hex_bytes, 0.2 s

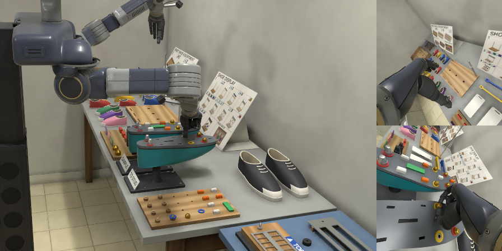R 24 599 1572, 0 100 5, 9 -5 99, 4, tips 16 33 106, 19 60 108, 7 44 64, -10 41 58, -21 41 52. L -115 324 2089, 0 100 0, -2 -1 -100, 96, tips 15 12 123, 21 -106 124, 4 -106 125, -13 -107 122, -28 -104 102. Base. Camera 753, 2 33 94, 100 -6 0

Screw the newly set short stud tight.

7F67F47FF7FA7E89D9FFF80F7FD8058008008008008008007F48097F78008008008028047FE800800800000800800800800800800800800800800800800800800800800800800
